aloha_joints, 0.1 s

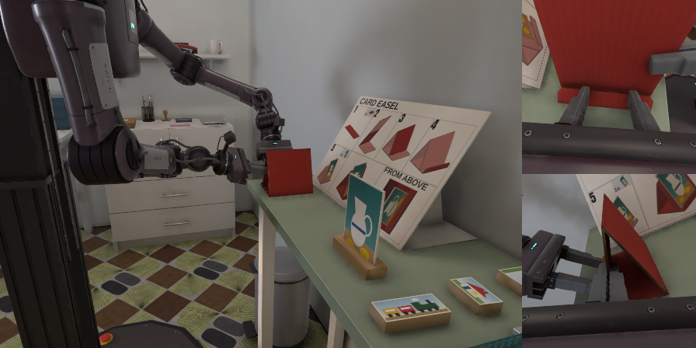R joints 4 3 -74 79 64 -12 -146, 455 74 61, 97 10 -24, 1 -94 -34, 2. L joints 47 41 -70 72 -54 16 -160, 505 114 24, 2 -70 -72, -100 -2 0, 51. Torso joints 795. Base. Camera 216 -767 328, 24 92 -30, 97 -25 1
[0.827, 0.720, -1.223, 1.253, -0.940, 0.279, -2.790, 0.46, 0.063, 0.044, -1.285, 1.373, 1.124, -0.214, -2.540, 0.02, 0.795, 0.000, 0.000, 0.000]

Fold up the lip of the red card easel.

[0.815, 0.700, -1.224, 1.238, -0.918, 0.282, -2.791, 0.46, 0.064, 0.049, -1.290, 1.373, 1.103, -0.213, -2.529, 0.00, 0.795, 0.000, 0.000, 0.000]
